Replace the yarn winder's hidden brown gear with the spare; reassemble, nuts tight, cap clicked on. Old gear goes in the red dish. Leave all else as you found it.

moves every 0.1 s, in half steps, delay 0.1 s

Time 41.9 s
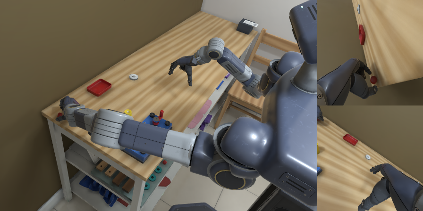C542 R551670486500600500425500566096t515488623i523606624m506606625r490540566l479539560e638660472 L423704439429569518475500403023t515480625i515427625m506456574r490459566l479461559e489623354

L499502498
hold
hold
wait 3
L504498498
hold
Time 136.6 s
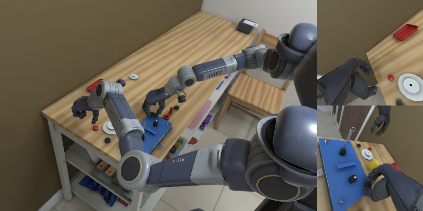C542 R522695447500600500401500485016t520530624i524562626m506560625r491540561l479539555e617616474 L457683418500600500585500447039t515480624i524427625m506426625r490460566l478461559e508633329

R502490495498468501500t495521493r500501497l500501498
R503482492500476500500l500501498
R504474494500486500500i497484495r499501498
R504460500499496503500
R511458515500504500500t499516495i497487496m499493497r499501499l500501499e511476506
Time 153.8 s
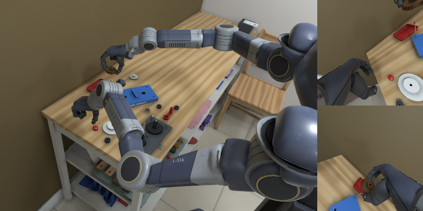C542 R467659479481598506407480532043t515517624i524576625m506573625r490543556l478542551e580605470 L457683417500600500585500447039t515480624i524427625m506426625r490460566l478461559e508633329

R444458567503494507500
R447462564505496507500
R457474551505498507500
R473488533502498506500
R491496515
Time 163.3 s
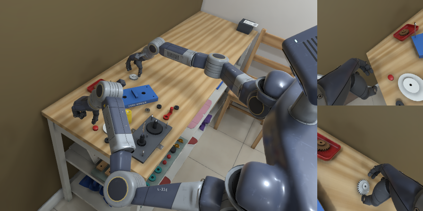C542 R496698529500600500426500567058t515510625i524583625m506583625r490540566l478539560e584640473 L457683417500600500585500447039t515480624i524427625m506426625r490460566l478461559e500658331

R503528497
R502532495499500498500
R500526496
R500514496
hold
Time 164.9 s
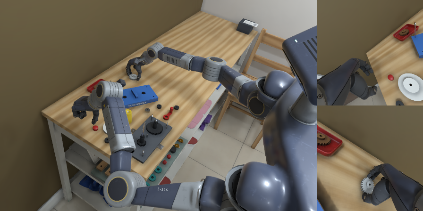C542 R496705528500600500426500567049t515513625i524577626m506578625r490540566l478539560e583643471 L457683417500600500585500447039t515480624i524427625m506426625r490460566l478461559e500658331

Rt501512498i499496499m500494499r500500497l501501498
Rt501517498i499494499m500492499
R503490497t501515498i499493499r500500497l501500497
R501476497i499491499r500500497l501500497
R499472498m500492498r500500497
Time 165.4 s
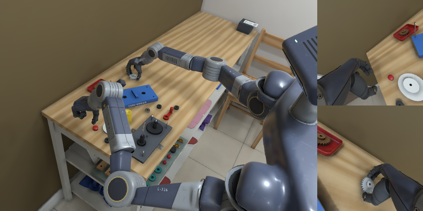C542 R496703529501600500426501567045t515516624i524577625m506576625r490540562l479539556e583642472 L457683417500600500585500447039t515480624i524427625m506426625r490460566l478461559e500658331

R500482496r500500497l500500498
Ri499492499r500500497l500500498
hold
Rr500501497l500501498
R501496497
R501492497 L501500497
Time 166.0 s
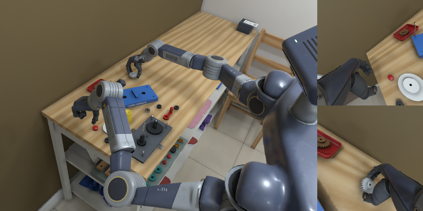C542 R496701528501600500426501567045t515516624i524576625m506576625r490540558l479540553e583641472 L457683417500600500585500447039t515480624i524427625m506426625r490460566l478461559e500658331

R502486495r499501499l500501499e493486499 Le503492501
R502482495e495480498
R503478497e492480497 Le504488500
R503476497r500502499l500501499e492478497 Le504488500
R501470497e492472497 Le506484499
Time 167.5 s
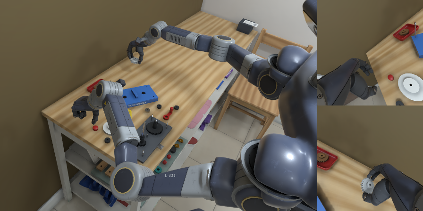C542 R496676528501600500426501567045t515516624i524576625m506576625r490543556l478542551e583615472 L457683417500600500585500447039t515480624i524427625m506426625r490460566l478461559e505643329

R501460497e491462495 Le508470503
R501462497e491464495 Le508470503
R502466495e491466495 Le508472503
R502470495e492472497 Le508476503
R502472495e492476497 Le506480504
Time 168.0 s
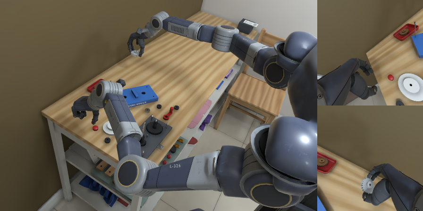C542 R495666528501600500426501567045t515516624i524576625m506576625r490543556l478542551e583605472 L457683417500600500585500447039t515480624i524427625m506426625r490460566l478461559e508635329

R503476497e492482497 L501496497e504484505
R503480497e492486497 Le502486504
R503486497e492490497
hold
hold
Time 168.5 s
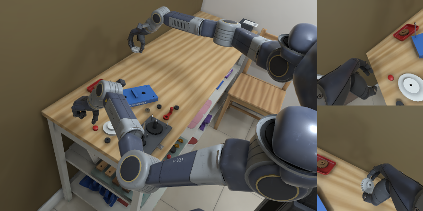C542 R496661529501600500426501567045t515516624i524576625m506576625r490543556l478542551e583601472 L457683418500600500585500447039t515480624i524427625m506426625r490460566l478461559e508632329

hold
hold
R506500473500498500500
R511506450500496500500
R517512428500496500500
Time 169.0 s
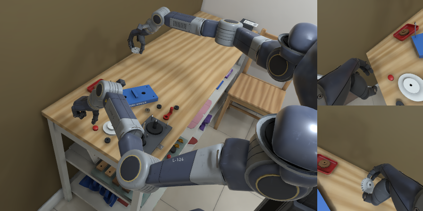C542 R496663523501600500425501566045t515516624i524576625m506576625r490543556l478542551e588601474 L457683418500600500585500447039t515480624i524427625m506426625r490460566l478461559e508632329

R521514411500494500500
R522516399500494500500e547500513
R521518396500494500500e536500508
R521518396500492500500e530506505
R521520396497492499500e522510501
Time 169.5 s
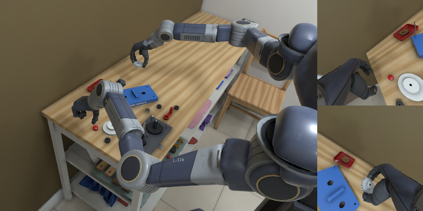C542 R502668497500600501421500561045t515516624i524576625m506576625r490543556l478542551e601602477 L457683417500600500585500447039t515480624i524427625m506426625r490460566l478461559e508632329

R521520397497492499500e515512500
R521518397500492500500e510516498
R521518397500494500500e505520496
R521518397499494498500e498520494
R523520397499492498500e493520494
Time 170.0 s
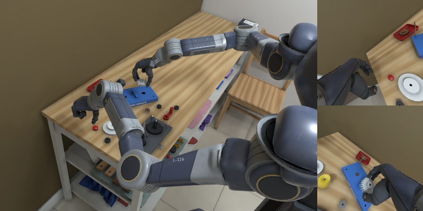C542 R508674469500600500417500556045t515516624i524576625m506576625r490543556l478542551e604607477 L457682417500600500585500447039t515480624i524427625m506426625r490460566l478461559e508632329

R521520396500492500500
R521520397500492500500
R521518397500492500500e477530486
R521520397499494498500e470528485
R522522399499494498500e465532480
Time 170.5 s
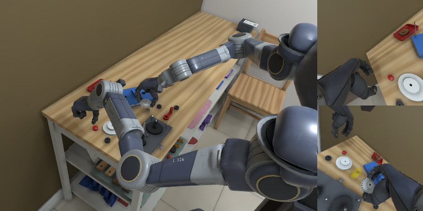C542 R513679441500600500413500550045t515516624i524576625m506576625r490543556l478542551e600615473 L457683417500600500585500447039t515480624i524427625m506426625r490460566l478461559e508632329

R520530404500494500500e466538476
R518540414500494500500e469542472
R514546435500494500500e477538473
R511548459e486532478
R506544478e494524485
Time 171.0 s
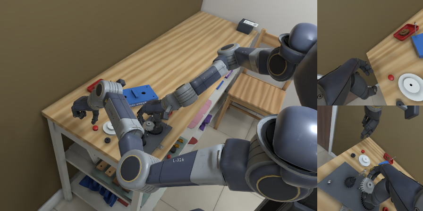C542 R517691421500600500411500545045t515516624i524576625m506576625r490543556l478542551e593626466 L457683417500600500585500447039t515480624i524427625m506426625r490460566l478461559e508632329

R503536492e498516490
R502520499
hold
R502498499
hold
hold
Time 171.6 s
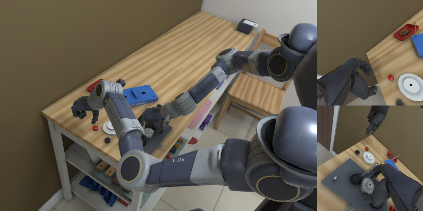C542 R517696420500600500411501545045t515516624i524576625m506576625r490543556l478542551e593628465 L457683417500600500585500447039t515480624i524427625m506426625r490460566l478461559e508632329

hold
hold
R501500502
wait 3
R501500497502504499500
R498504496503510497500t502514498i499493499m500492497
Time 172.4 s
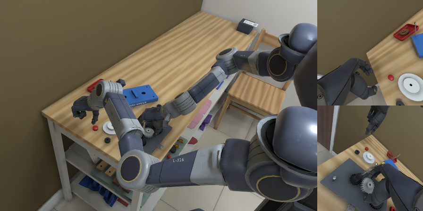C542 R517696420501600500411501546045t515516624i524576625m506576625r490543556l478542551e593628465 L457683417500600500585500447039t515480624i524427625m506426625r490460566l478461559e508632329

R498508494503512497500
R500508496
R502508499
R502510499
R502508499500498500500
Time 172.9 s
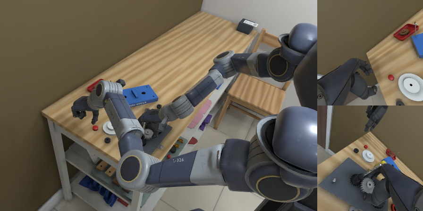C542 R517699420502600502414501551045t516516624i524576625m506575624r490543556l478542551e591631462 L457683417500600500585500447039t515480624i524427625m506426625r490460566l478461559e508632329

R501506497500494500500
R501504497500498500500
R501502497501508502500
R503502497
R503502497500498500500
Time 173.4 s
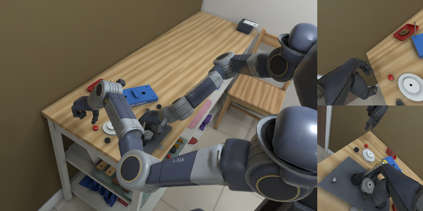C542 R517700420502600502415501552044t515516624i524576625m506575624r490543556l478542551e591632462 L457683417500600500585500447039t515480624i524427625m506426625r490460566l478461559e508632329

R501504497499494498500
R501506497500498500500
R501506497500502500500
R501506497
R501504497
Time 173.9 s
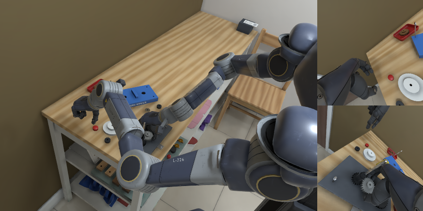C542 R517702420503600502414501551045t515516624i524576625m506575624r490543556l478542551e591632461 L457683417500600500585500447039t515480624i524427625m506426625r490460566l478461559e508632329

hold
hold
Rt500507499i500497500m500496499
Rt499500500i500499500m500499500
Rt500499500i500502500m500502500
Rt501498500i500503500m500503500
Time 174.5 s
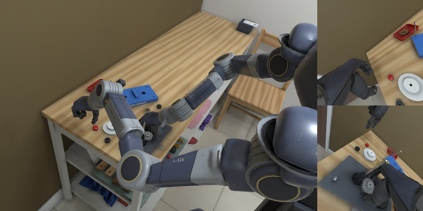C542 R517702420502600502414501551047t514514624i524576625m506577625r490543556l478542551e592632461 L457683417500600500585500447039t515480624i524427625m506426625r490460566l478461559e508632329

Rt501497500i500505500m500504500
Rt501496500
Ri500505500
hold
Ri500504500
hold
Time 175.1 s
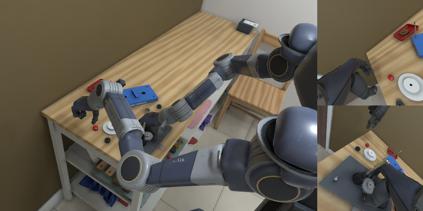C542 R517702420502600501414501551055t515510624i523581625m506580625r490543556l478542551e591632461 L457683417500600500585500447039t515480624i524427625m506426625r490460566l478461559e508632329

R501488502
R502466504500498500500e495480513
R497444514500492500500t500501500m500501500r500499504l501498502e500462526
R492428532500484500500i500499500l500499503e511448537
R487428547500478500500m500501501r500498507l501498506e521436543
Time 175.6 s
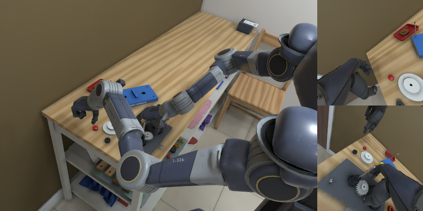C542 R516691424502600502411501546056t515511624i524583625m506581624r490542559l478541553e593625467 L457682417500600500585500447039t515480624i524427625m506426625r490460566l478461559e508632329

R485440556500474500500m500501501l500499504e529432542
R485460563498470501500r500501503e530432535
R483484566498468501500r500500502l500500502
R481500569498468501500r500500502
R482508571498468501500
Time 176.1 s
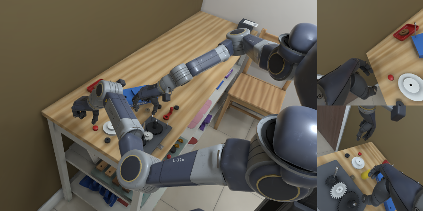C542 R511683442502600501402502518056t515511624i524582625m506582625r490541564l478540558e600607476 L457683417500600500585500447039t515480624i524427625m506426625r490460566l478461559e508632329

R483510568500468500500l500500501
R483508562500470500500r500499501
R483506557498472501500e481462502
R484506555499474503500l501500501e493500499
R486506549501476502500e507536497
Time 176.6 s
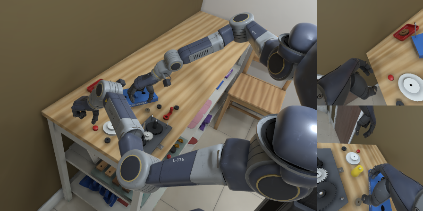C542 R506685460501600501400501491056t515511624i524582625m506582625r490540566l478540559e599597478 L457683417500600500585500447039t515480624i524427625m506426625r490460566l478461559e508632329

R487506551500474500500l501499501e513570490
R486508558500470500500e501584482
R484512565500468500500e477570477
R483512566498466501500e454546474
R483512562499468503500
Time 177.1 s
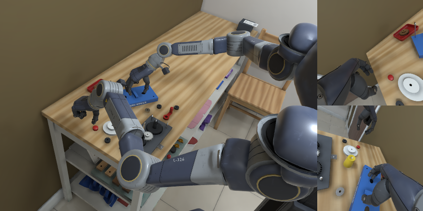C542 R501688477501600499407501464056t515511624i524582625m506582625r490540566l479539560e596614473 L457683418500600500585500447039t515480624i524427625m506426625r490460566l478461559e508632329

R488518544501476502500
R494520527503486501500
R500512511
hold
R502496499
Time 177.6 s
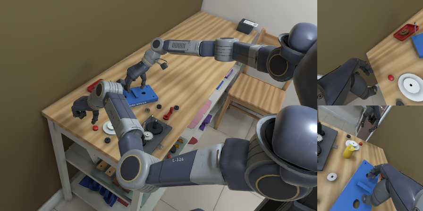C542 R499692484500600500412500453056t515511624i524582625m506582625r490540566l479539560e587617469 L457683418500600500585500447039t515480624i524427625m506426625r490460566l478461559e508632329

hold
R501502497t500506500i500494501m500494500
R502514499t500512500i500488501m500488500
R504524498500502500500t500512500i500488500m500488500
R504526498500504500500t500510500i500494500m500495500
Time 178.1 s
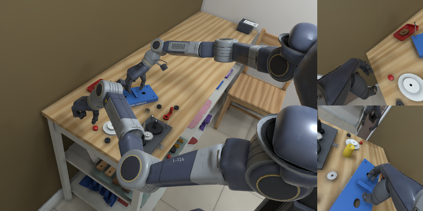C542 R499695485500600500412500453036t515521624i524572626m506572626r490540566l479539560e586618468 L457683417500600500585500447039t515480624i524427625m506426625r490460566l478461559e508632329

R504520498t500503500i500495500m500496500
R503510497t500503500i500497500m500497500
Rt500502499i500497499m500497499
Rt500501500i500499500m500499500
Rt500501500
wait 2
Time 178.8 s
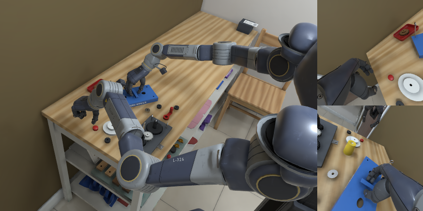C542 R499698485500600500411500454026t515526624i524567626m506568626r490540566l479539560e585620466 L457683418500600500585500447039t515480624i524427625m506426625r490460566l478461559e508632329

R501496497
hold
R503496497
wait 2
Rt500501500i500497500m500498500
Rt500505500i500494500m500495500
Ri500494500m500494500
Rt500504500i500493500m500494500
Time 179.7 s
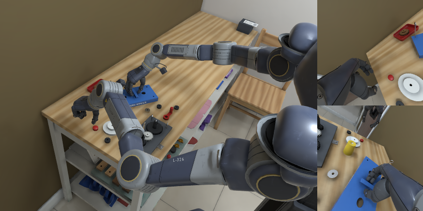C542 R500698485500600500411500454020t515529624i524563626m506564626r490540566l479539560e586620467 L457683418500600500585500447039t515480624i524427625m506426625r490460566l478461559e508632329

Rt500504500i500493500m500494500
Rt500504500i500498499m500494499
Rt500502500m500494500
Ri500496499m500499499
Rt500511496i499492498m500495497r500500498l500501498
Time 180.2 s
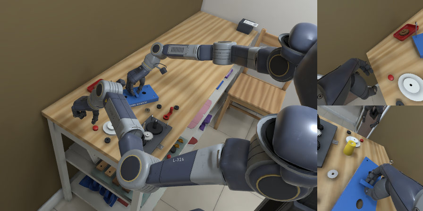C542 R500698485500600500411500454012t515532625i524559625m506558626r490540566l479539560e586620467 L457683417500600500585500447039t515480624i524427625m506426625r490460566l478461559e508632329

Rt501519493i498489497m499492495r500500497l500500497
Rt502523492i497488496m499490496r500500497
R501480493m499491496r500500497l501500497
R502456490r500500497
R508434477503496501500r500500497l501501498e528466529
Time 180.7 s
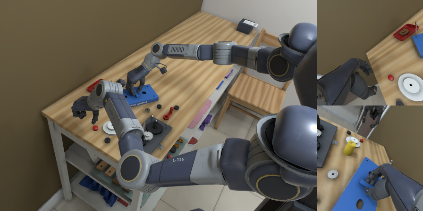C542 R500696484500600500411500454009t515533624i523557626m506557625r490540562l479539556e588618468 L457683418500600500585500447039t515480624i524427625m506426625r490460566l478461559e508632329

R514420457502490499500t502521492i498487495r500500497l500500498e537456532
R520420439500484500500e537460526
R523424427498482501500r500501497l500500498e533464521
R526432417498480501500e529466516
R528440412499478498500e518470512
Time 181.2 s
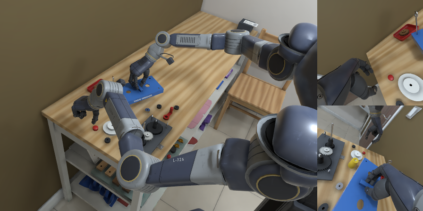C542 R504676470500600501417500444009t515534624i524557626m506557625r490540558l479540553e600607476 L457683417500600500585500447039t515480624i524427625m506426625r490460566l478461559e508632329

R529444409499478498500r499501499l500501499e513470510
R529444409500478500500e508472508
R528446408498476501500e502472506
R530450407498476501500t503520492r500501499l500501499
R530468402499476498500
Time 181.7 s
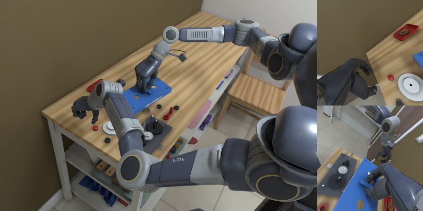C542 R512661445500600500432500427009t515534624i524557626m506557625r490541557l478541552e603599478 L457683418500600500585500447039t515480624i524427625m506426625r490460566l478461559e508632329

R531486400499476498500
R527508415500478500500e479502496
R520524435498484501500
R511540460498490501500
R506554484
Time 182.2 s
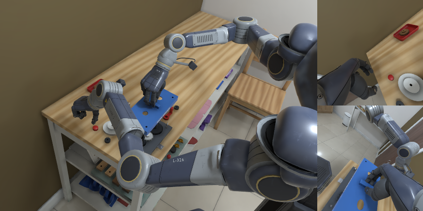C542 R518662423500600500447500415009t515533624i524557626m506557625r490542556l478541551e599601477 L457683417500600500585500447039t515480624i524427625m506426625r490460566l478461559e508632329

R503560497e494534492
R502560499e494530492
R502560499e493534490
R501560497e493536488
R501550497
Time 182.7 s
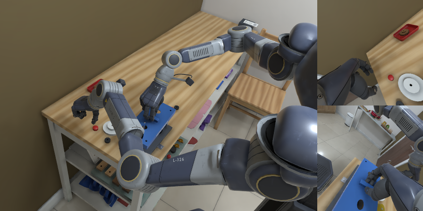C542 R519679423500600500448500415009t515533624i524557626m506557625r490542556l478541551e599610475 L457683417500600500585500447039t515480624i524427625m506426625r490460566l478461559e508632329

R502538499
R502520499
R501506497
hold
Rt503520493i497486494r500501500
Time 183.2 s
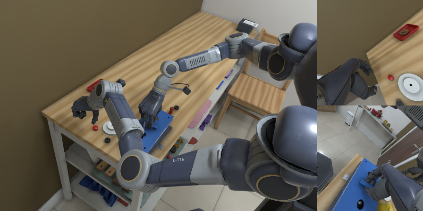C542 R519687423500600500448500415009t515533624i524557626m506557625r490542556l478541551e599614473 L457683417500600500585500447039t515480624i524427625m506426625r490460566l478461559e508632329

hold
R501500497498502501500
R503504497493504503500
R503506497493504503500
R501508497496504502500
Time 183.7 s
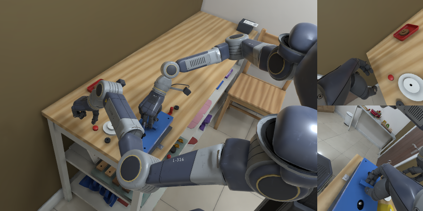C542 R519688422499600496446496416009t515533624i524556626m506557625r490543556l478541551e601617473 L457683417500600500585500447039t515480624i524427625m506426625r490460566l478461559e508632329

R501510497
R501508497
R501506497
R501506497
R501506497
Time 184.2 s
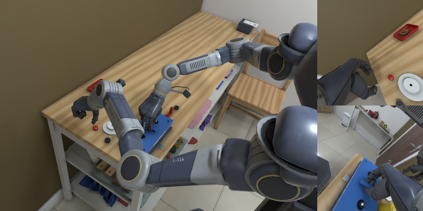C542 R519691422498600496445495417009t515533624i524556626m506557625r490543556l478541551e601619472 L457683417500600500585500447039t515480624i524427625m506426625r490460566l478461559e508632329

R501506497
R503508497
R504508498
R502506499e496500500
R501506497e496500500
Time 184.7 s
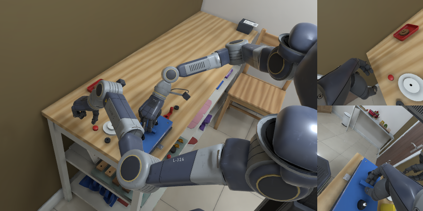C542 R519693422498600496445495417009t515533624i523556626m506557625r490543556l478541551e601620471 L457683417500600500585500447039t515480624i524427625m506426625r490460566l478461559e508632329

R501504497e497504497
R501504497e497506497
R501502497e497504497
Re497502499
hold
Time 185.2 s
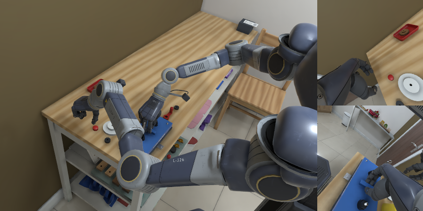C542 R519694422498600496445495417009t515533624i523556625m506557625r490543556l478541551e601620471 L457682417500600500585500447039t515480624i524427625m506426625r490460566l478461559e508632329

hold
hold
hold
R505498496
R507496497
R506496499
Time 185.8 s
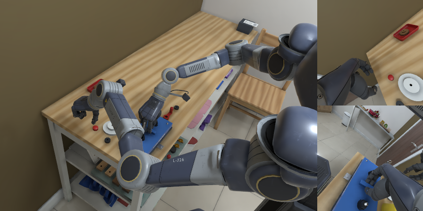C542 R519694422498600496445495417009t514533624i523556625m506557625r490543556l478541551e601620471 L456683418500600500585500447039t515480624i524427625m506426625r490460566l478461559e508632329

R504498500
R503498501t505520493i497486494m500492496
R499498503
R498498501
R497498497
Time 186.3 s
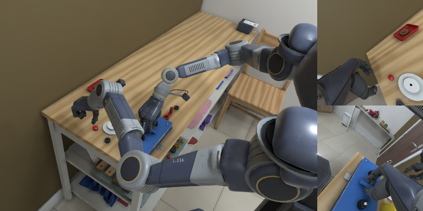C542 R518694422498600496445495417009t515533624i523556626m506557625r490543556l478541551e601620471 L457682417500600500585500447039t515480624i524427625m506426625r490460566l478461559e508633329

R498496494
R501496493
R504498494
hold
R504500498
